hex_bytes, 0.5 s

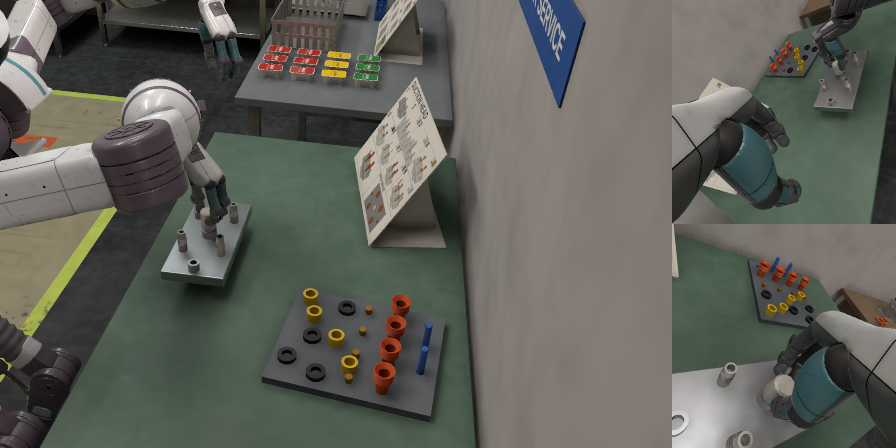R -232 843 1177, 1 100 0, 69 -1 -73, 27, tips 20 33 153, 34 81 155, 8 81 154. L -256 677 1570, 0 100 0, -62 0 78, 50, tips 21 -23 153, 30 -93 155, 6 -94 154. Base. Camera 981, 4 59 81, 100 -6 0

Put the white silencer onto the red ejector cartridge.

7E38096D98008008009BB80D77980A7F989980480089680480080080080080080095D800800800800800800800800800800800800
